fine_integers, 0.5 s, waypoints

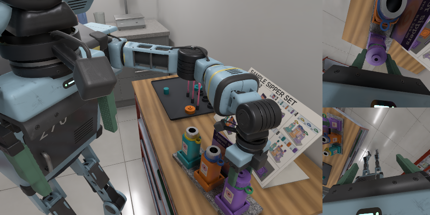R 395 -174 458, 0 0 -100, 0 -100 0, 110. L 598 123 171, 1 0 -100, 50 87 0, 54. Base. Camera 587 -290 658, -40 71 -57, 88 48 -2
39517,-17438,45787,-31406,-8,-21,11000,59838,12318,17110,8112,30217,-22,5357,0,0,0

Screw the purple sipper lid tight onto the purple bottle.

39531,-17416,45799,-31409,-8,-24,11000,59839,12321,17111,8642,30070,-28,6663,-10,13,-1
